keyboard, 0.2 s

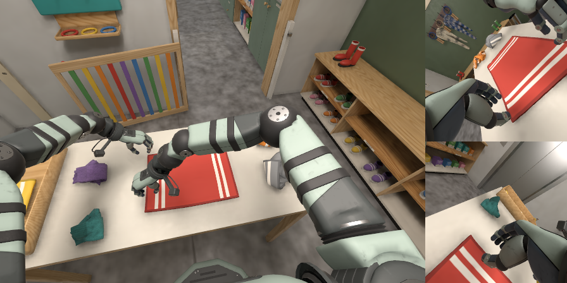R -211 604 254, -4 100 -1, -98 -4 -18, 29, tips 13 18 104, 17 60 105, 4 60 105, -11 61 102. L -269 605 421, 3 100 1, -97 3 -24, 28, tips 13 -19 105, 18 -60 105, 3 -60 105, -10 -61 103. Base. Head -10 52. Camera 692, 0 79 61, 100 0 0

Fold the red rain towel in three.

R> a17 f2 s12 q1 L> f1 s1 e3 l1
